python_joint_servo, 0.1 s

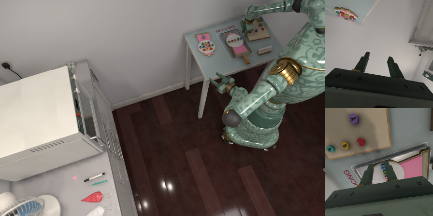R joints 53 41 -70 87 91 -97 17, 466 -250 55, 1 0 -100, -82 57 0, 33. L joints 34 74 -96 132 97 79 -85, 365 278 171, 97 -13 -19, 13 99 0, 52. Torso joints 454. Base. Camera 0 1020 1428, 34 -26 -91, -73 -68 -8
right.servo_j([0.931, 0.708, -1.219, 1.512, 1.584, -1.699, 0.304])
right.gripper.move(0.033)
left.servo_j([0.590, 1.291, -1.678, 2.306, 1.690, 1.371, -1.485])
left.gripper.move(0.052)
torso.move(0.454)
base.move(0.000, 0.000, 0.000)

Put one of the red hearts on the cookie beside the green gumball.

right.servo_j([0.927, 0.739, -1.211, 1.519, 1.592, -1.692, 0.435])
